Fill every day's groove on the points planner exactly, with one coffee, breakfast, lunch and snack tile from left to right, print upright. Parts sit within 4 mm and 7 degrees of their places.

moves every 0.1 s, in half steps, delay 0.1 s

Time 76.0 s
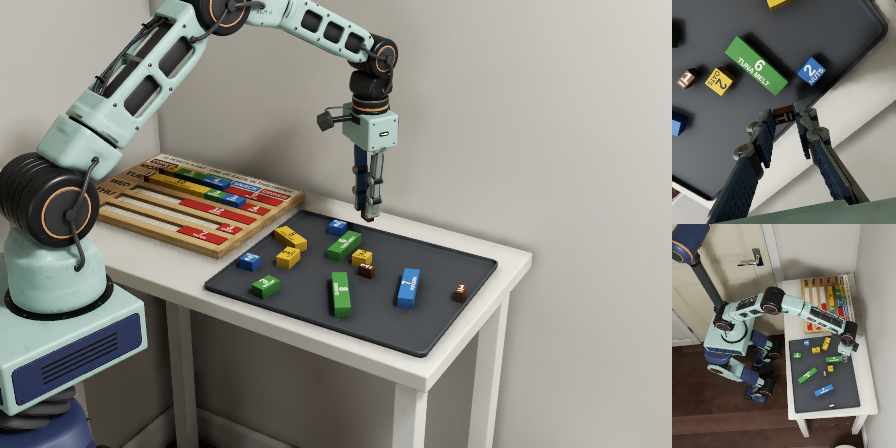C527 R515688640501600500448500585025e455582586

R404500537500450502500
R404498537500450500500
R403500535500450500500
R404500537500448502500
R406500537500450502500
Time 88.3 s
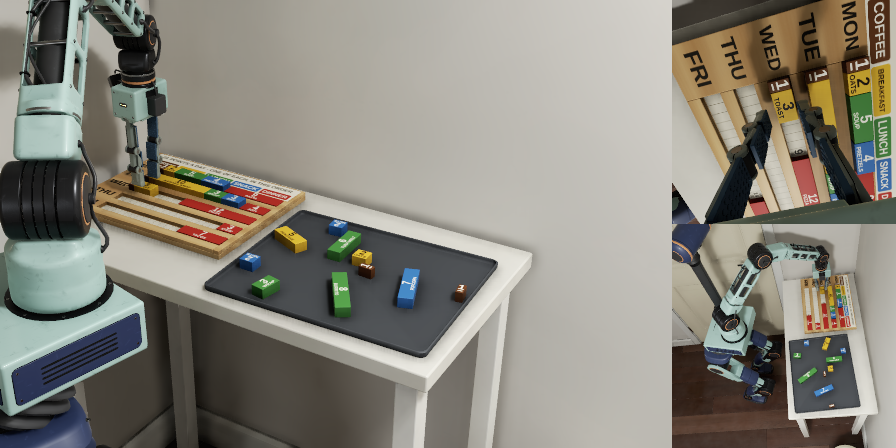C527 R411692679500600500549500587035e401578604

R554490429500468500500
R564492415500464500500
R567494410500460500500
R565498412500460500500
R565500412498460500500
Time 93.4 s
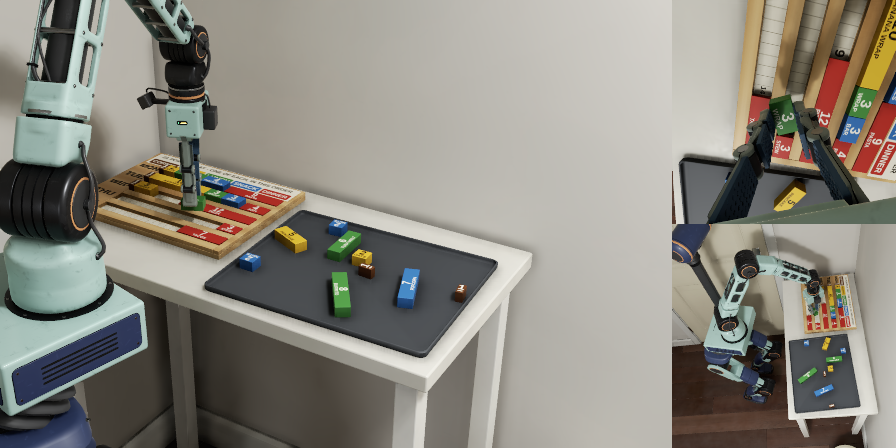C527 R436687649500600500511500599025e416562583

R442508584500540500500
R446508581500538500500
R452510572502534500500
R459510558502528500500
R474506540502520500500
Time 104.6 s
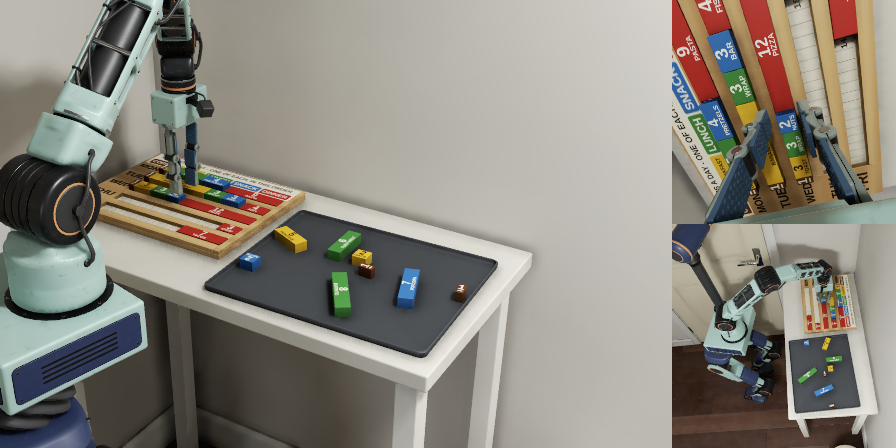C527 R432691667500600500449500414035e437575592

R590496444
R591498446500496500500
R591498446
R590500444498496500500
R590500444
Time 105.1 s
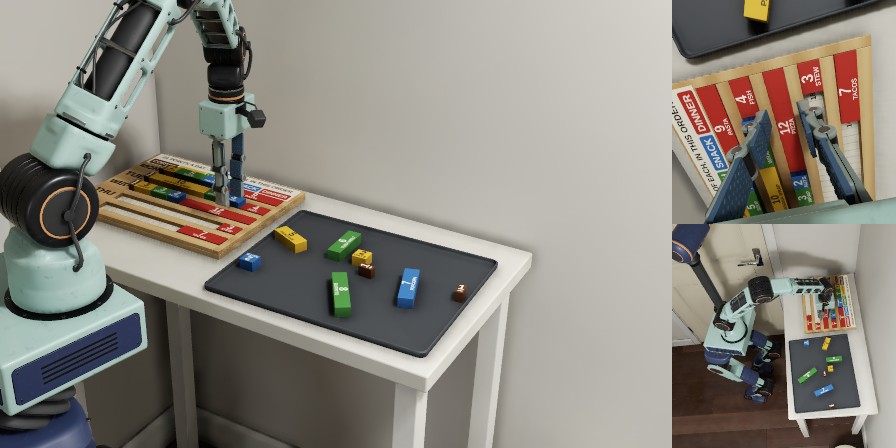C527 R456690651500600501452500412035e446571579

R588502444500496500500
R590500444
R590500444500496498500
R590500444
R590500444500498500500
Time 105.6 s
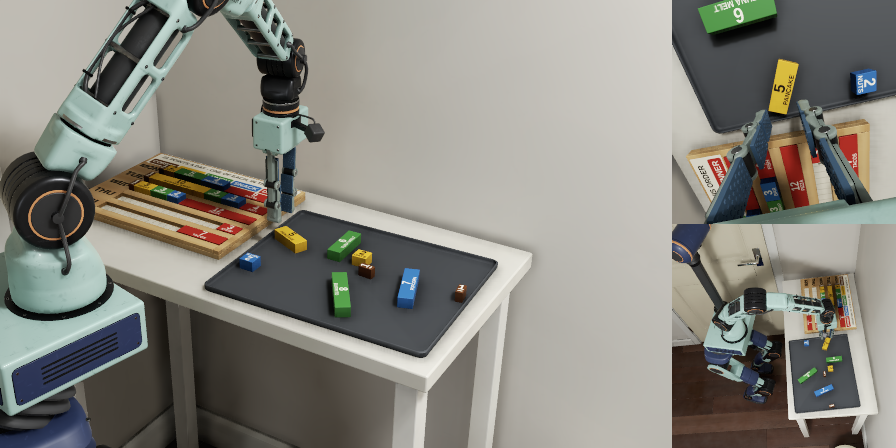C527 R481690635500600500455500411035e455570568

R588500444500496500500
R590500444
R590502444500496498500
R590500444
R590500444500496500500
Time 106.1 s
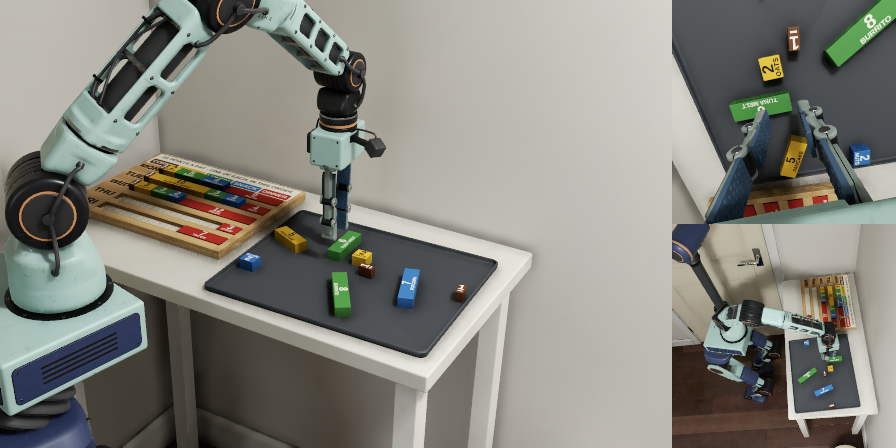C527 R506690619500600500458500409035e463573559

R590500444
R590502444500498498500
R590502444500496498500
R588506444
R591512446500496500500
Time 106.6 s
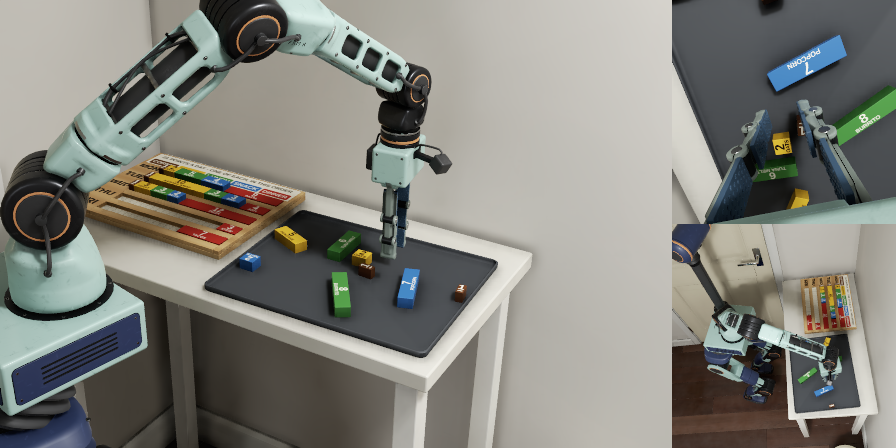C527 R530690604499600500461500408035e473581551

R587514447
R577514451500498498500
R563514460
R545510472500498498500
R527508484
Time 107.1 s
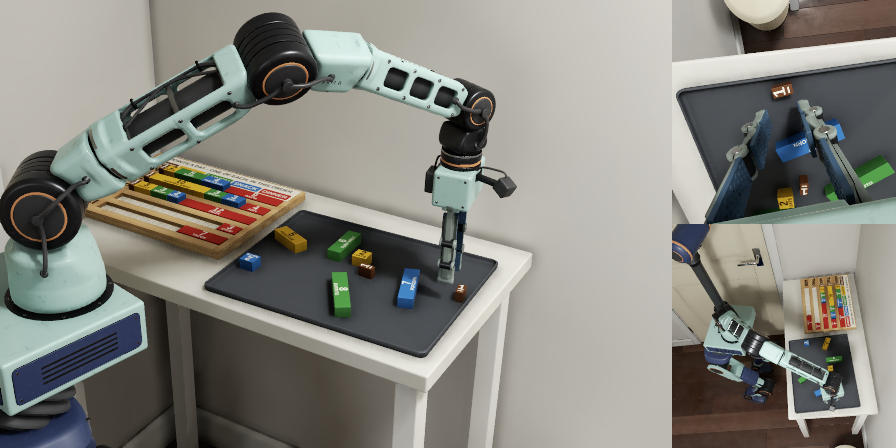C527 R552693590499600500463500407035e482594547

R511504494
hold
hold
hold
hold
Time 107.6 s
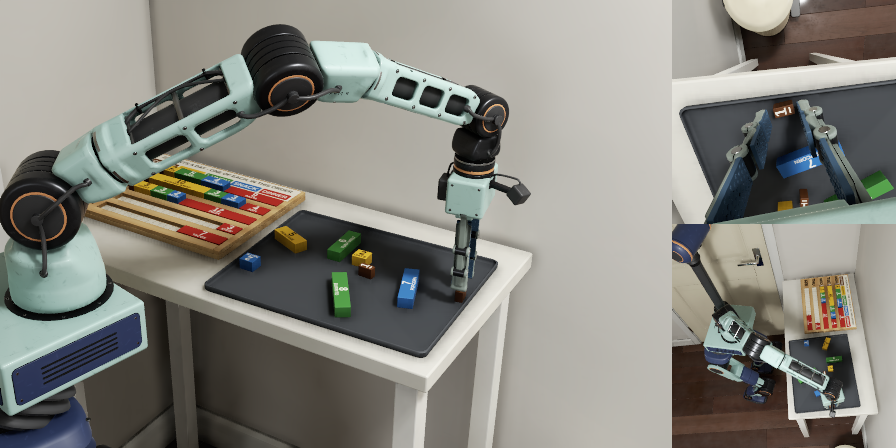C527 R556694587500600500464500407035e484596547

R500514500
R502528500
R500526500
R500512500
R500504500
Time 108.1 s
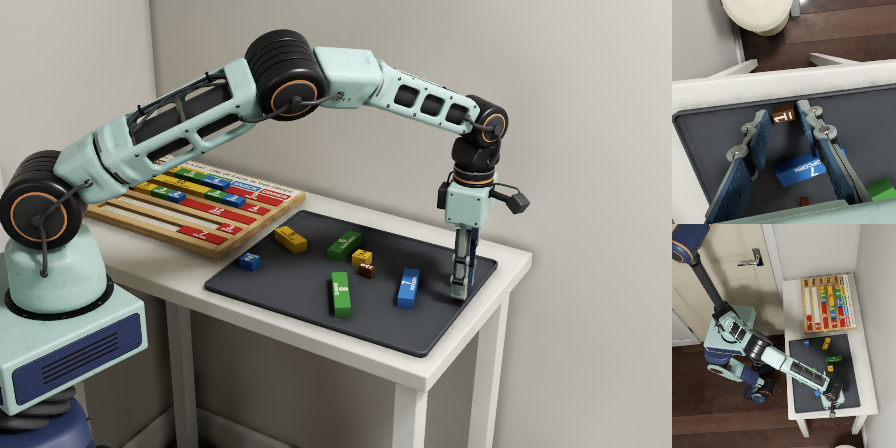C527 R556699587500600500464500407035e485598547

hold
hold
R500498500500502500479
hold
hold
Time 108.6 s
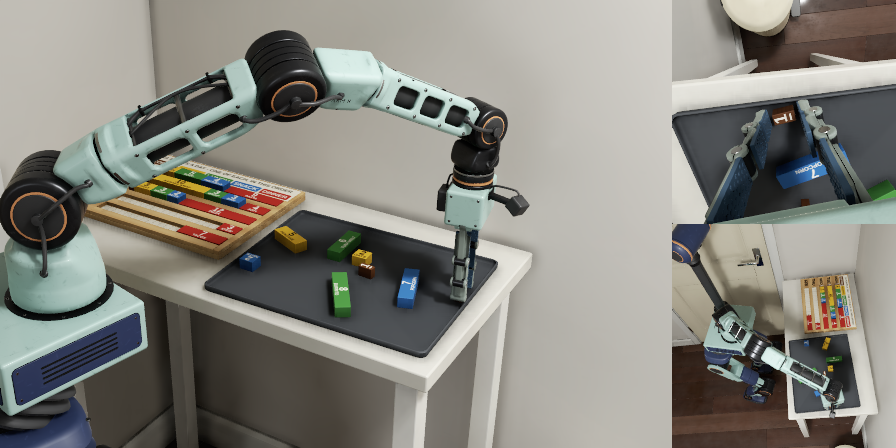C527 R556699587500600500464500407034e485598547

hold
hold
hold
R500498500
R500480500
R498460502
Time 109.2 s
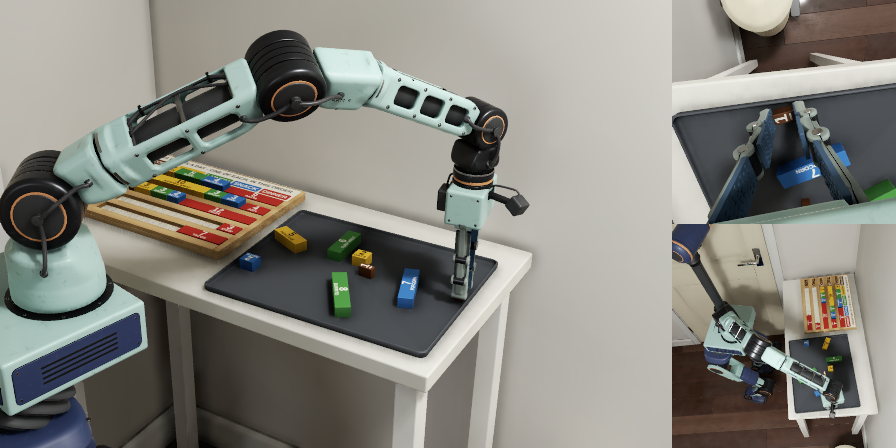C527 R556699587500600500463500407025e485598547

R487458507
R470466515
R445474528
R421480543500502500500
R408488550e460450506
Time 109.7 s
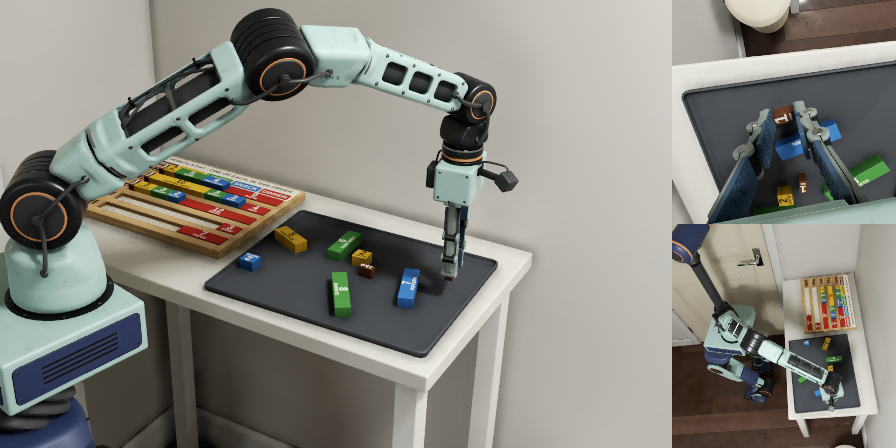C527 R549690591500600500463500407025e480589547

R405492551500504502500e463456508
R407496551500504502500
R407498551
R405500551500502502500
R405500551500504502500
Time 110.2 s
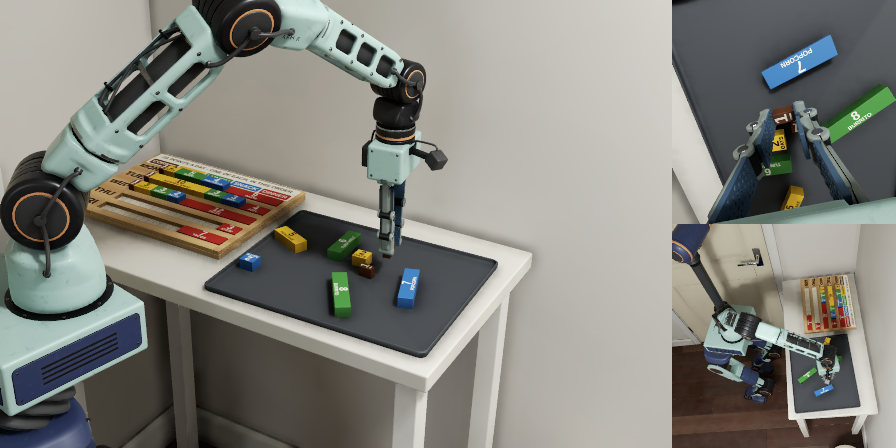C527 R524688605501600500461500408025e468576551

R405500551
R405500551498502500500
R405500551
R408500548500502502500
R406500549500504502500
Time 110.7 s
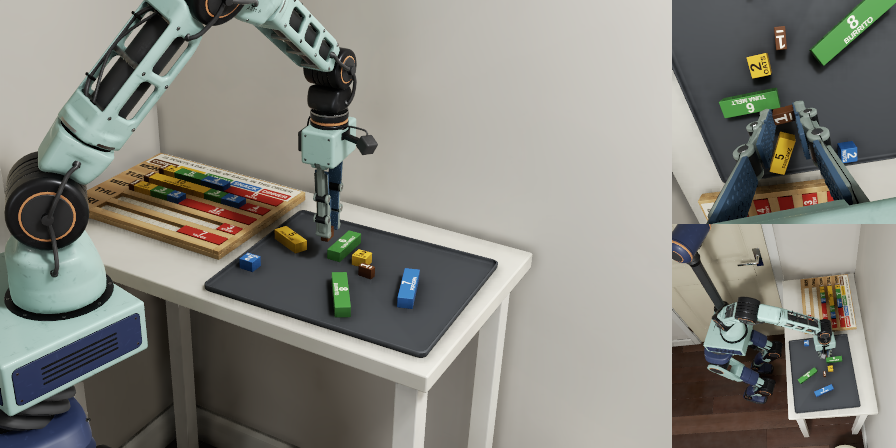C527 R498688619501600499458500409025e458569558

R405498551
R405500551500502502500
R407500551500504502500
R405500551
R407500551500502500500
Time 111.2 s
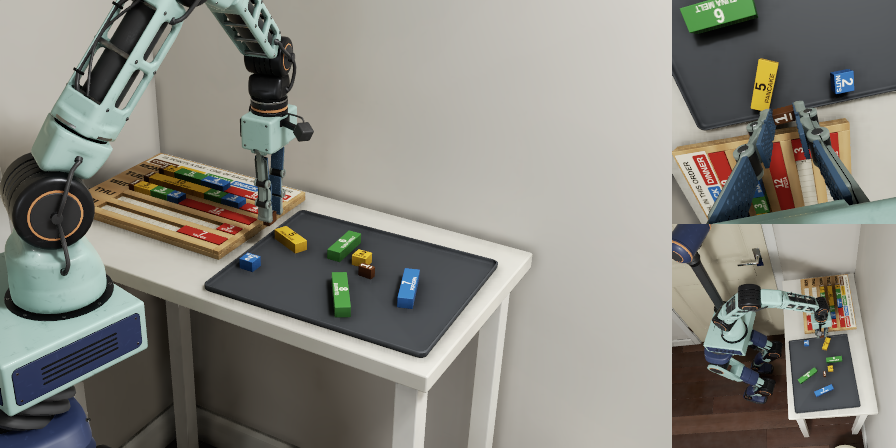C527 R472688634500600500455500411025e449566567

R405500551500502500500
R407500551500502500500
R405500551500502502500
R406500549500504502500
R406500549
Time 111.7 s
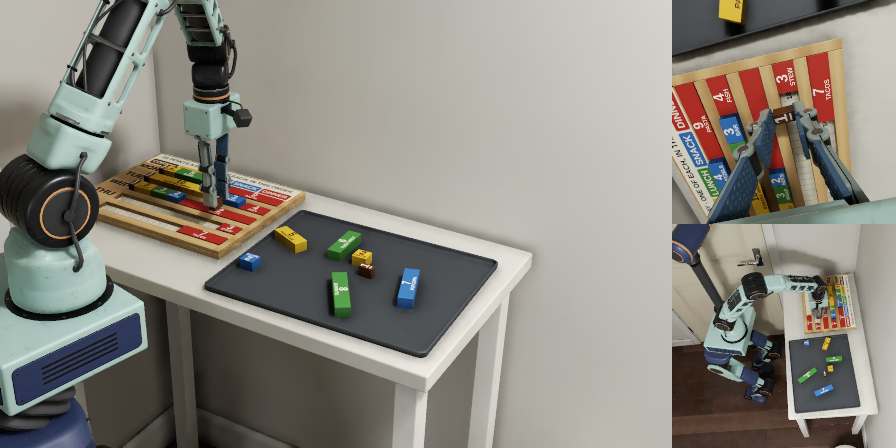C527 R446688648500600499453500412025e441567577

R405500551502502500500
R407502551502502500500
R405504551500504502500
R407506551
R408508550500502500500
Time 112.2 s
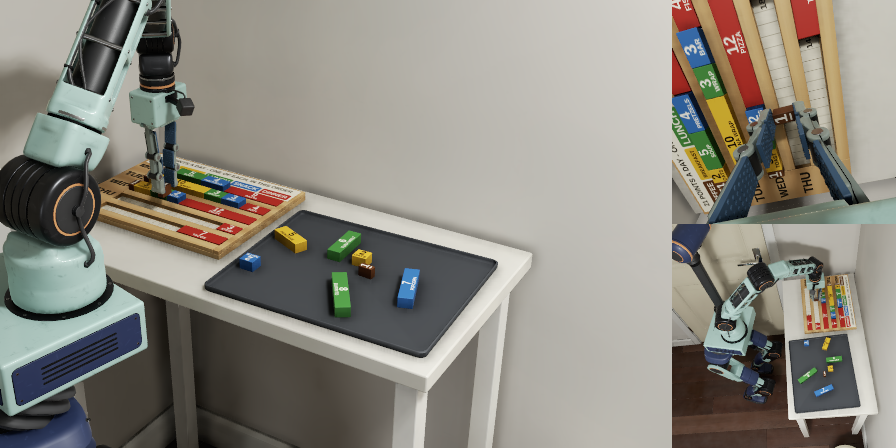C527 R420688662500600500451500413025e432571590

R419510544502502500500
R434510535
R454506524502502502500
R472504514e495514515
R487502507
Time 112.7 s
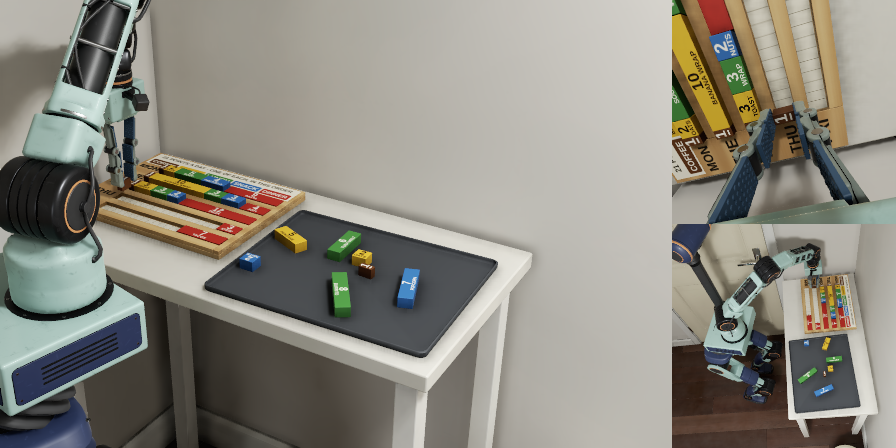C527 R400690673500600500449500414025e423577601

hold
hold
hold
R500508500
R500516498500502500500
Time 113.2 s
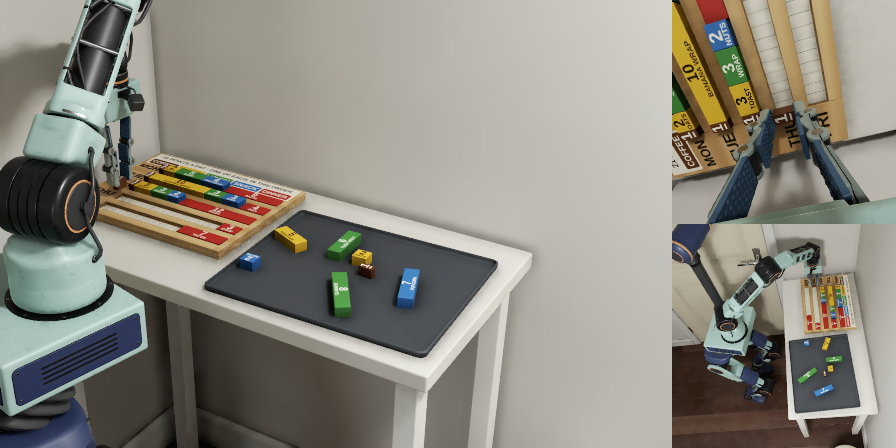C527 R398691674500600500449500414025e423578601

R500522498
R500520500
R498518500
R498516500
R498512500
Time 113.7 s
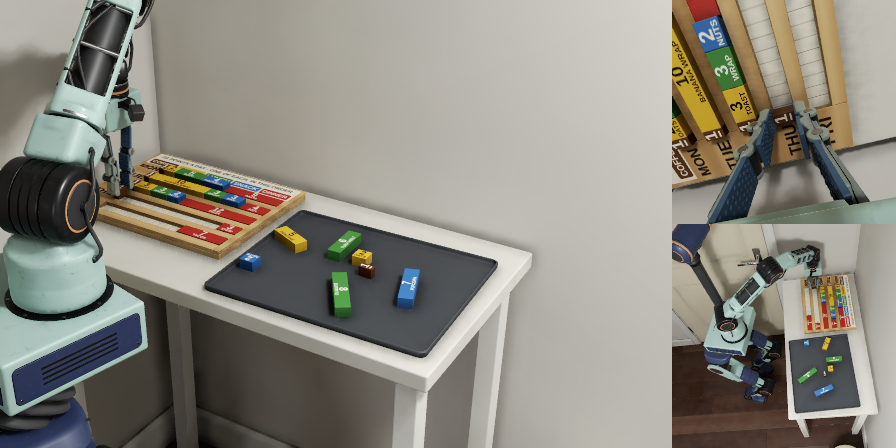C527 R398696674500600500448500415025e423580603

R500506502500500500510
R500502500
hold
hold
hold
hold
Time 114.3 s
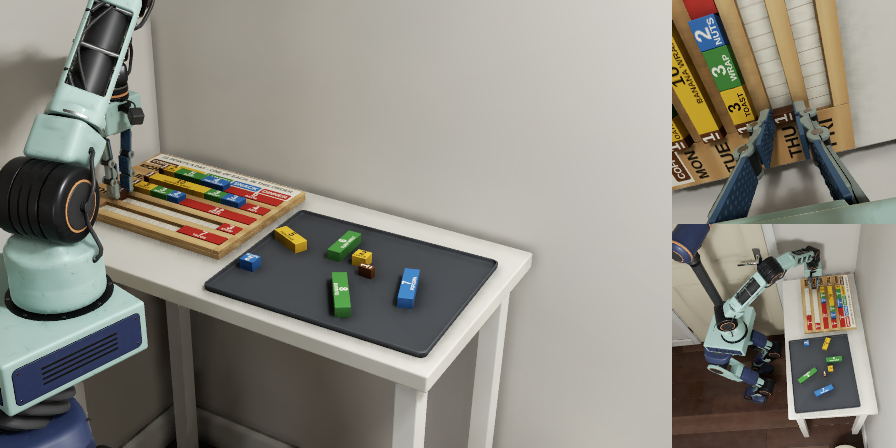C527 R398697674500600500448500415026e423581604

hold
hold
R500496502
R500482502
R502468500
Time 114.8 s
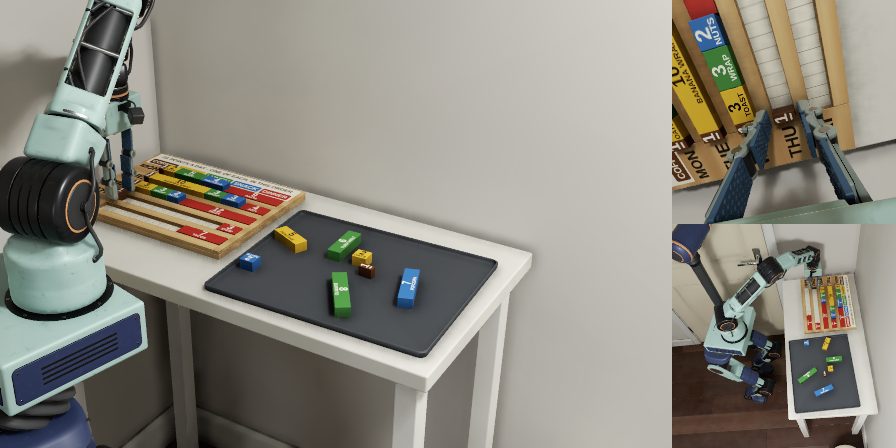C527 R398697674500600500448500415035e423581604

R513470493
R528480486
R556488474
R580490462500498500500
R593494456
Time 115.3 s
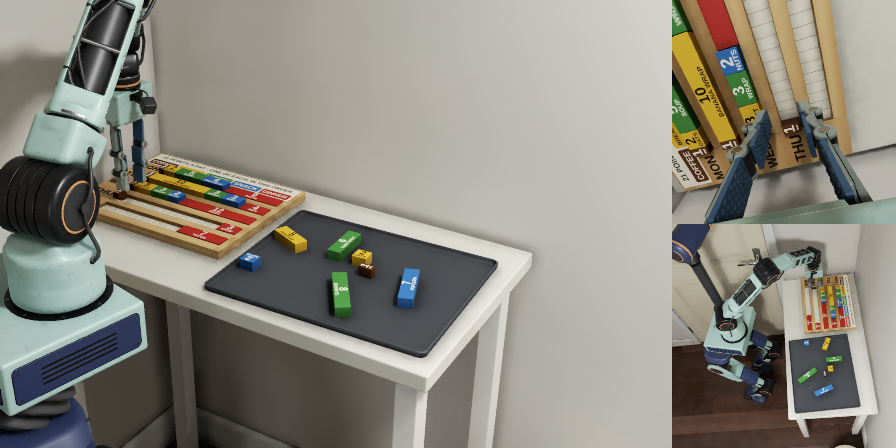C527 R407691670500600501448500415035e426576598

R596496453
R595498455498498500500
R597500455
R595500455
R594500453
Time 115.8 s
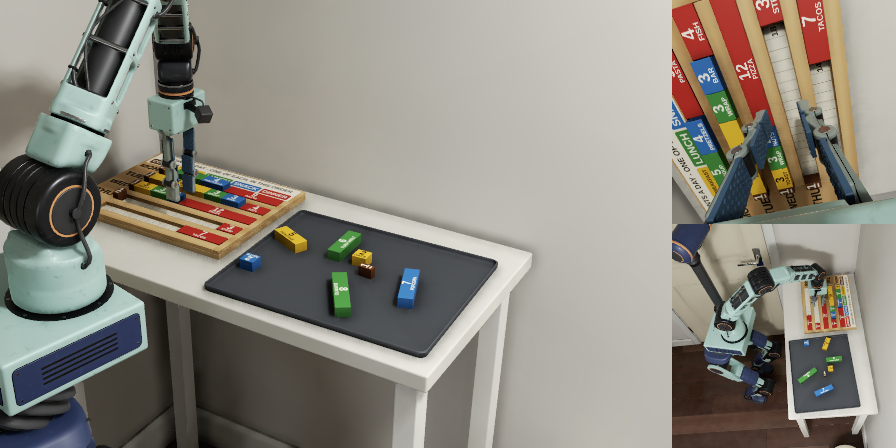C527 R433690657499600500449500414035e437570586

R596500453500498498500
R597500455
R597500455
R597500455
R597500455500498500500
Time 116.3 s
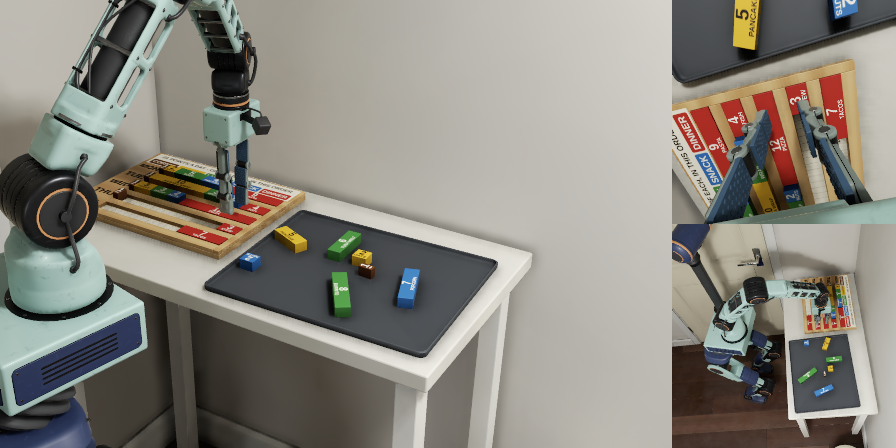C527 R462690642500600500450500413035e447568573

R596500453
R596500453
R595502455
R597504455500498498500
R595506455
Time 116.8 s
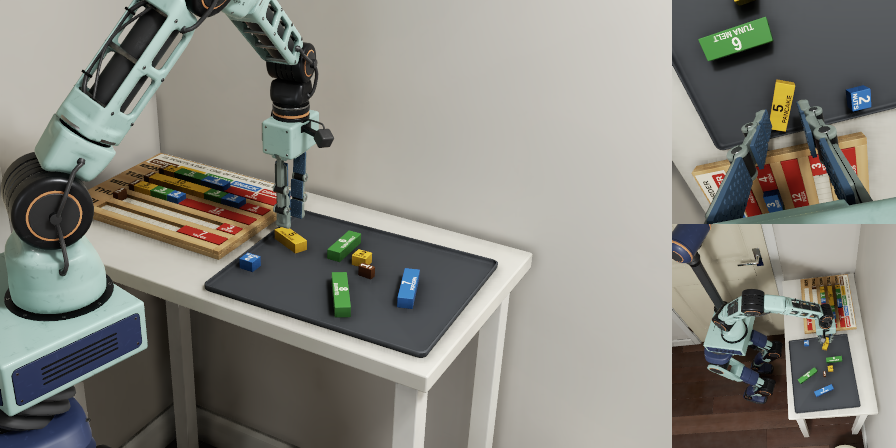C527 R486690631500600500451500413035e455570566

R597510455
R595512455500500500500
R585514459500498500500
R569514467
R546512478
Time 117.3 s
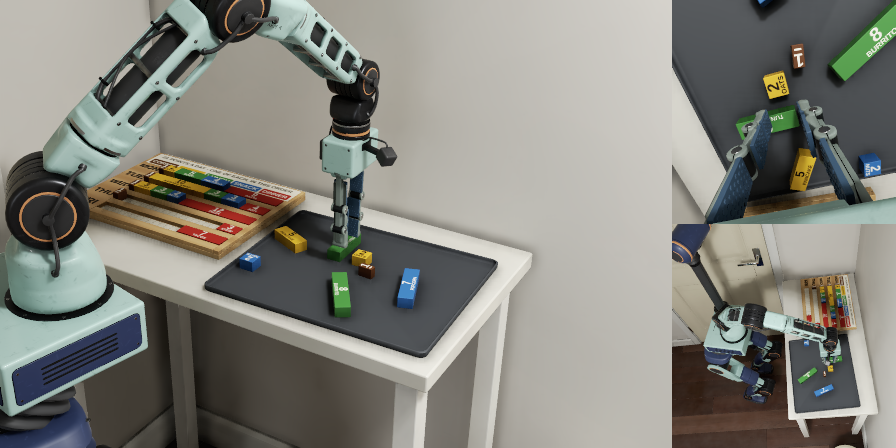C527 R510693619499600500453500412035e465576560

R528508486
R513504493
hold
hold
hold
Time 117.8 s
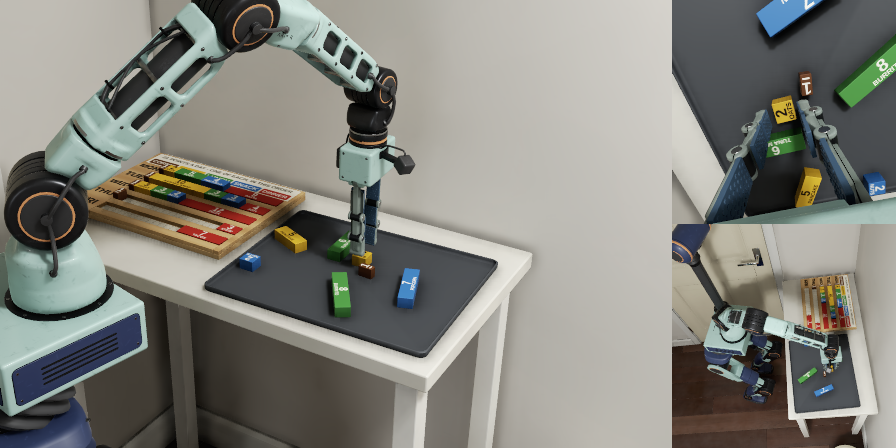C527 R516695616500600500453500412035e468579558

hold
R500514500
R500528500500502500500
R498524500
R498514500
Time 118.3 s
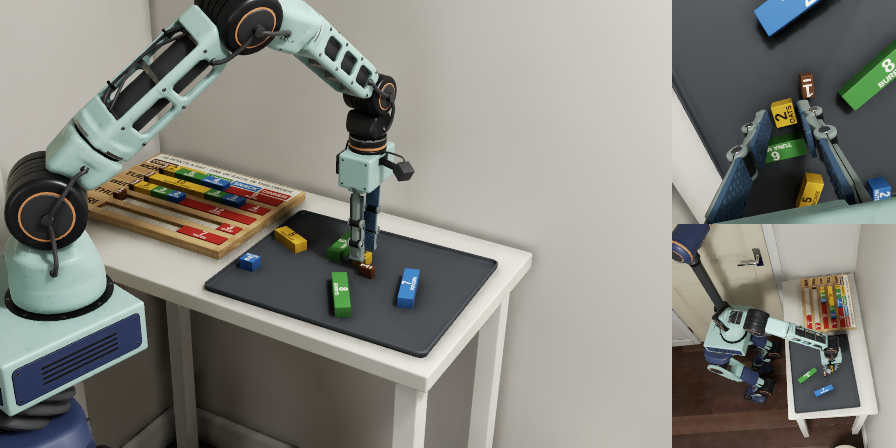C527 R516698616500600500452500412035e469580559

hold
hold
R500500502500500500479
hold
R500500500
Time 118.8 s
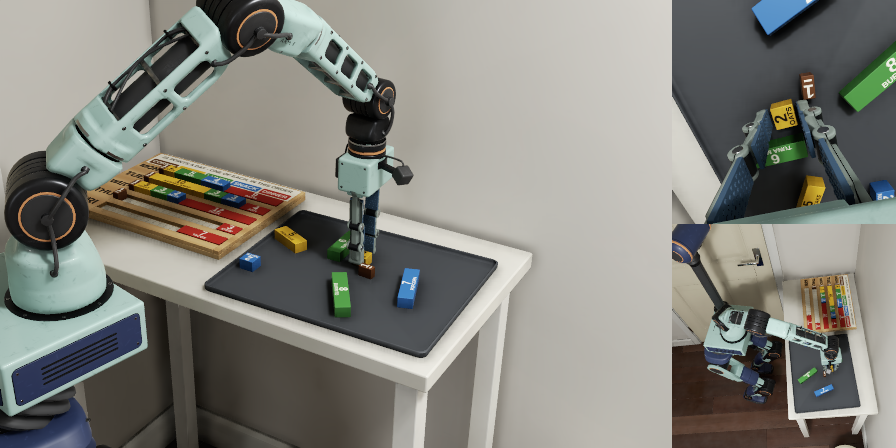C527 R515699616500600500452500412029e470580560

hold
R500496500
R500478500e498492490
R498460500
R489458504
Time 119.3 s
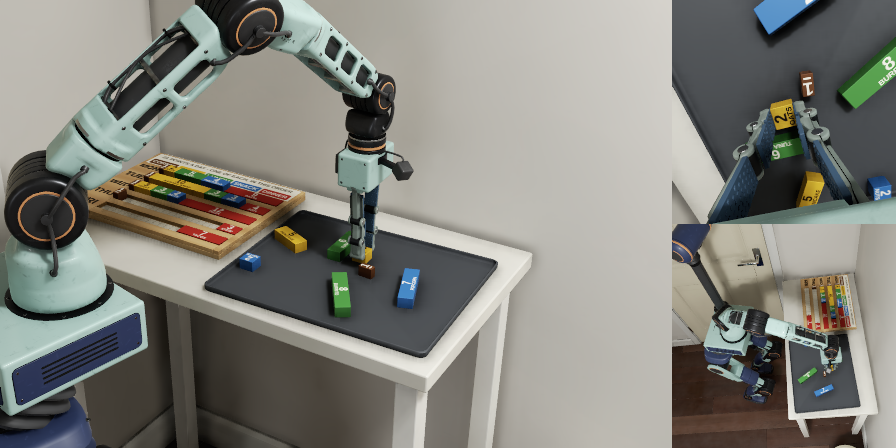C527 R515696616500600500452500412025e469580559

R472466514
R446474526
R424480537
R411488544
R407492544
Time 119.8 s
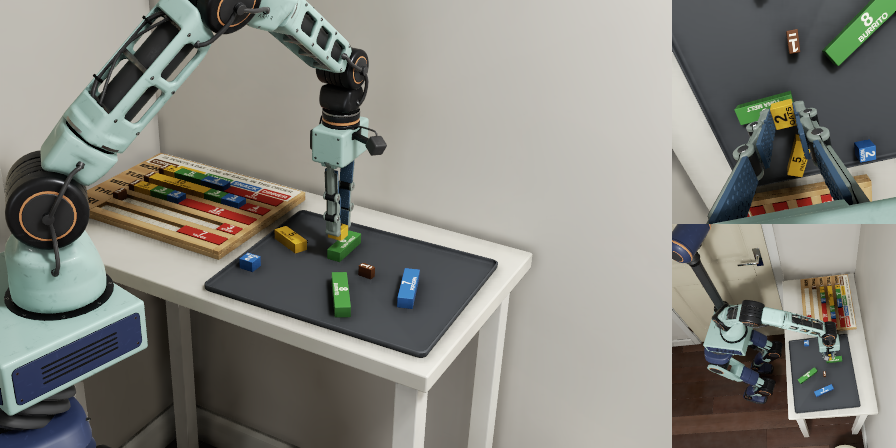C527 R502688623500600500452500412025e462573559

R407496544500502502500
R407498544
R407500544
R409500544
R407500542500502500500
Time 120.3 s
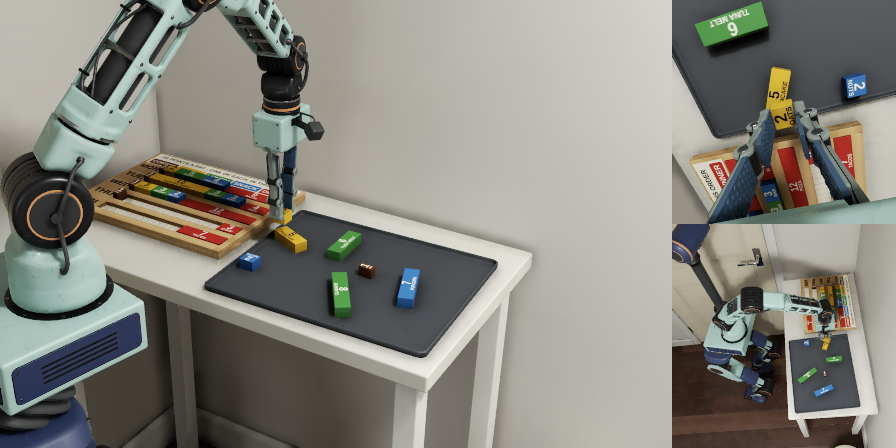C527 R477688635500600500451500413025e453568566

R405500543
R407500544
R407500544
R409500544
R409500544
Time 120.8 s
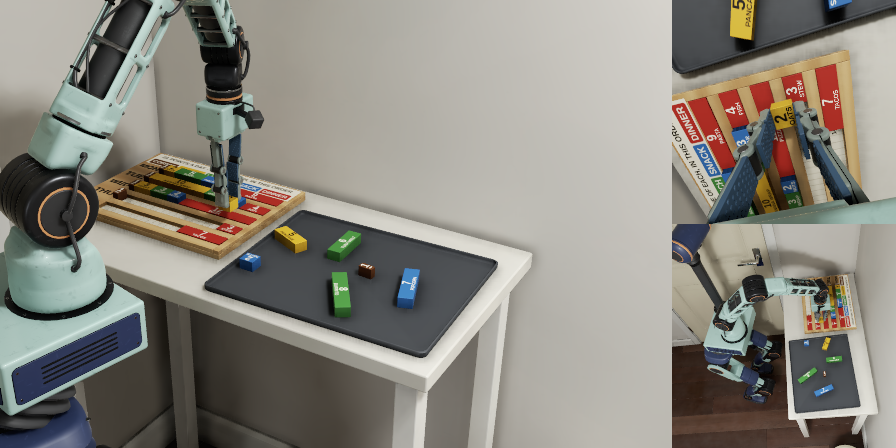C527 R451688647500600500450500413025e444567575

R409500544500502502500
R407500542
R407502544
R407504544500500500500
R409506544
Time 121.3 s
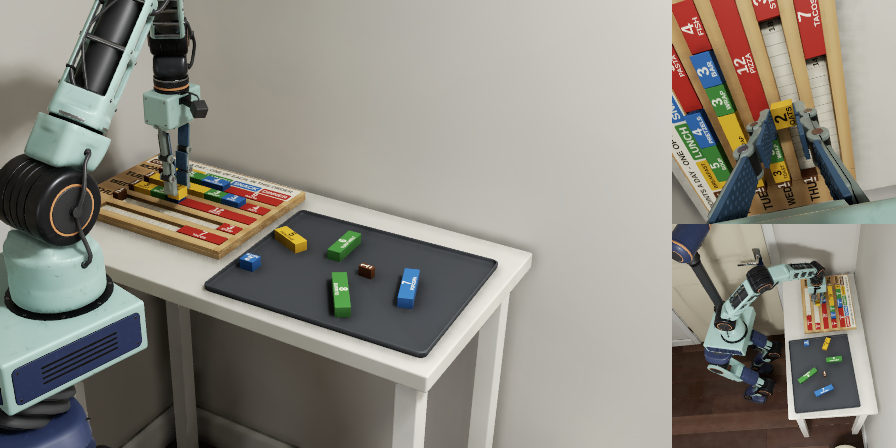C527 R426688660500600500450500414025e435569586

R411508542
R420510538500502500500
R435510532
R456508522e488518521
R474504512
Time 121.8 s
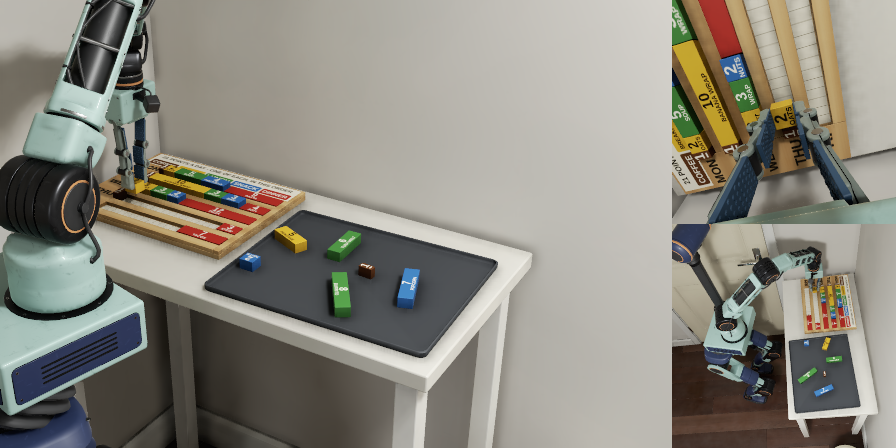C527 R405690670500600499449500414025e426575598

R489502504
hold
R500500500
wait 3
R500508500
R500518500
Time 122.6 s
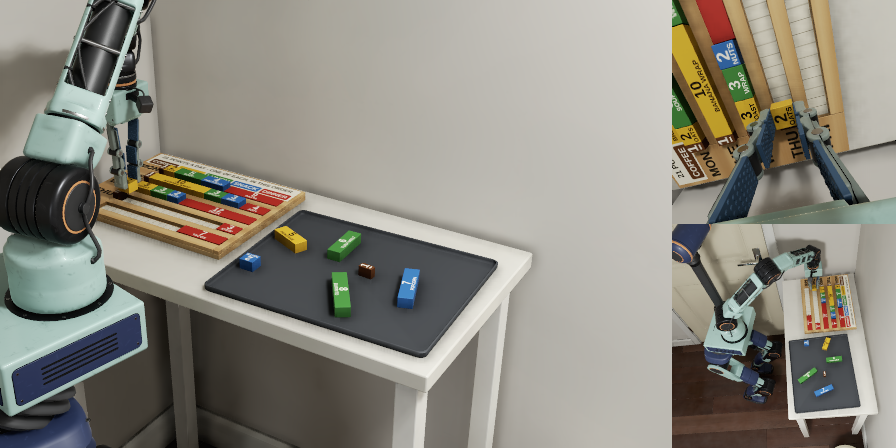C527 R402691671500600500449500414025e425577600

R498522500
R498522500
R498520500
R498516502
R498510502
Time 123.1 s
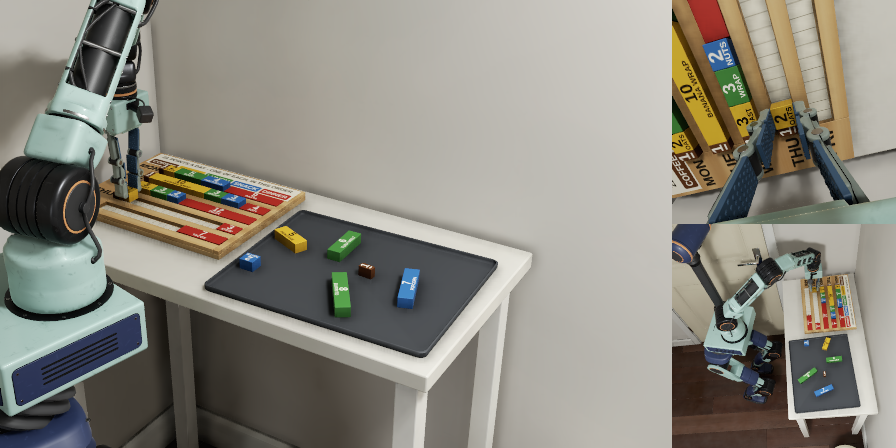C527 R402696671500600500449500414025e425579601

R498506500500500500510
R500502500
hold
hold
R500496500
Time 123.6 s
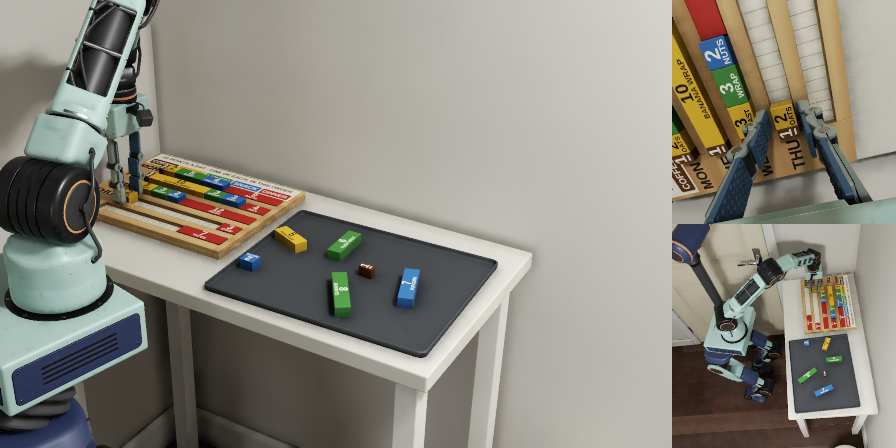C527 R402698672500600500449500414035e425580602

R500482500
R502468498
R510470490502502500500
R524480478500506500500
R549486461500514500500
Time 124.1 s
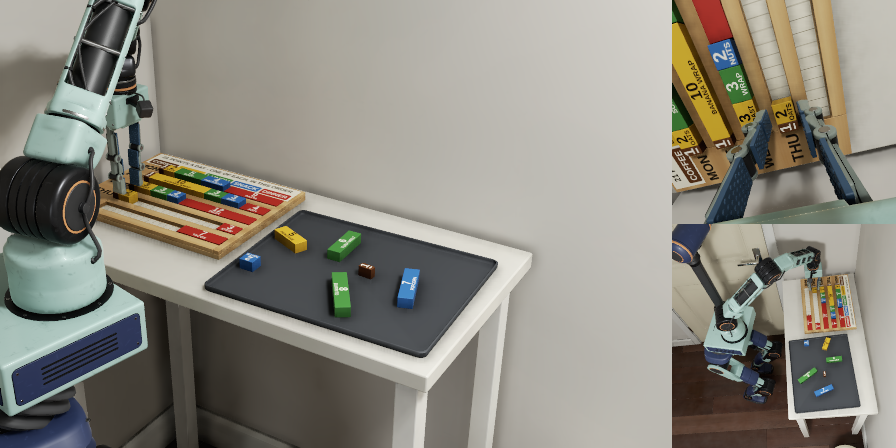C527 R403692671500600500448500414035e425577599

R572490444500520500500
R582494435500522500500
R584496433498522500500
R584498433498522500500
R583500431498522500500
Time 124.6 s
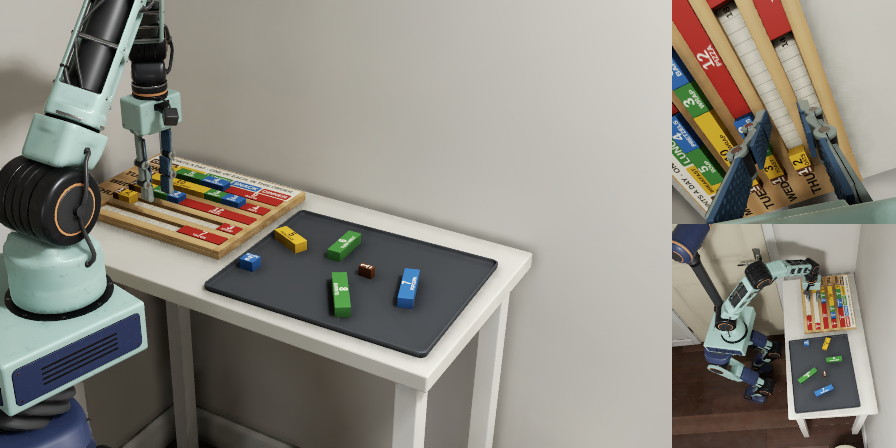C527 R421690656500600500434500425035e431568586

R585500431500524500500
R586500433500524500500
R584500433498522500500
R584500433498522498500
R585500431498524498500
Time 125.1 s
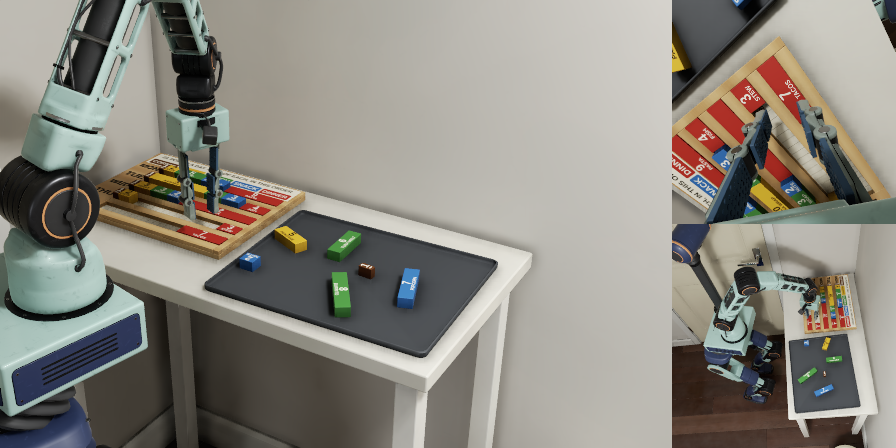C527 R444690637499600501419500441035e435561571

R584500433500522500500
R586500433500522500500
R585500431498522498500
R583500431498524498500
R584500433500524500500
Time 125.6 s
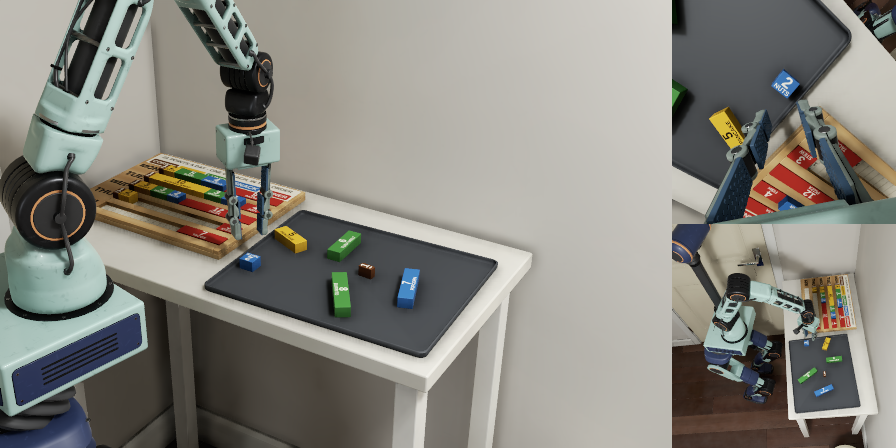C527 R468690617500600500408500460035e439559561

R586502433500522500500
R584506433500522498500
R585512431498522498500
R582512433498522498500
R573514441500520500500
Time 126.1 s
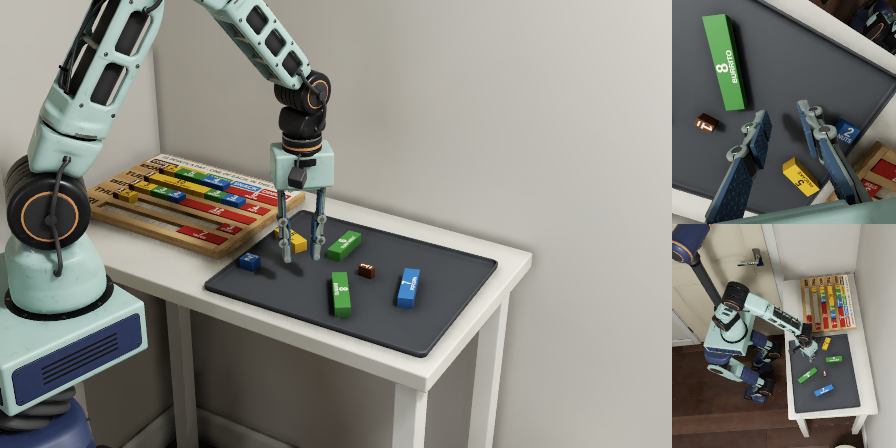C527 R491691598499600500402500481035e446561554

R561514452500516500500
R542512466500512498500
R524508480500508498500
R510502492
hold
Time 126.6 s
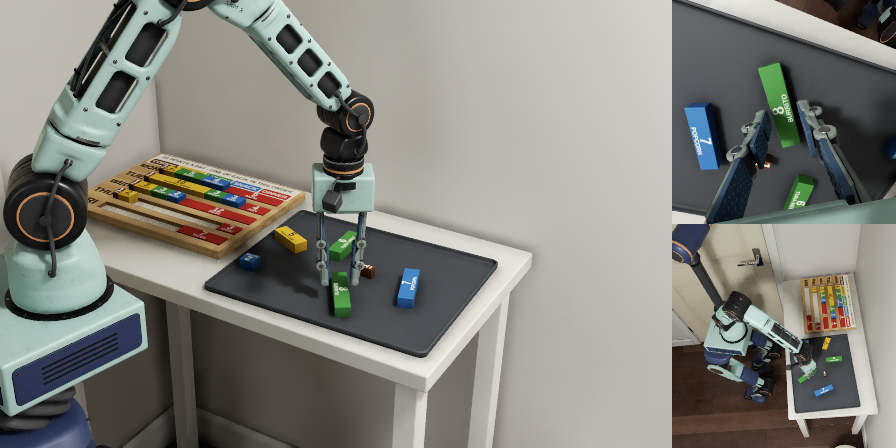C527 R505694586499600501400499495035e453564551

hold
hold
R500516500
R498528500
R498526500
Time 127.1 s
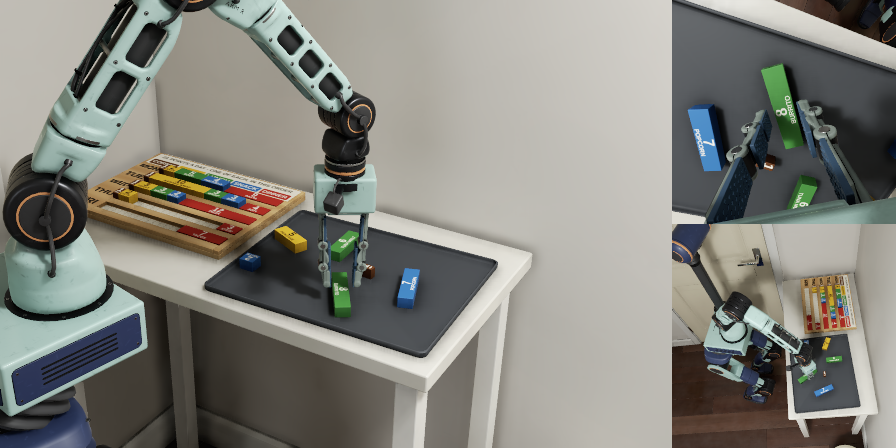C527 R506696586500600500400500495035e454565551

R500512500
R500504500
hold
R500500500500502500479
hold
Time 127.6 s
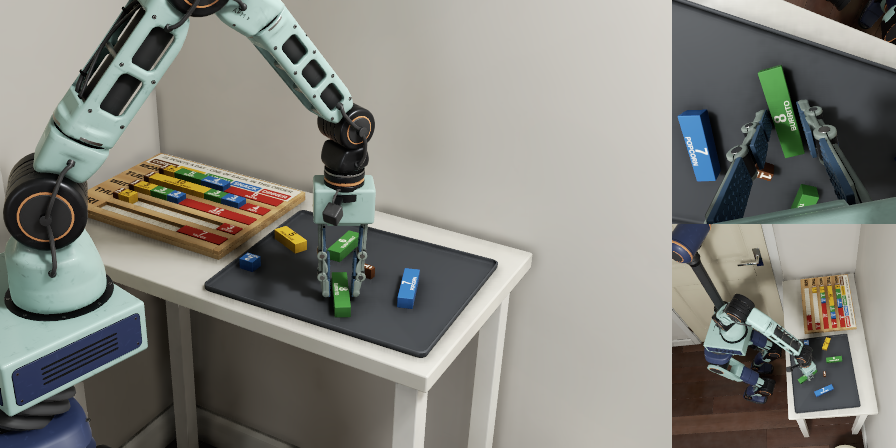C527 R505699586500600500400500495035e456566552

hold
hold
hold
hold
R500496500
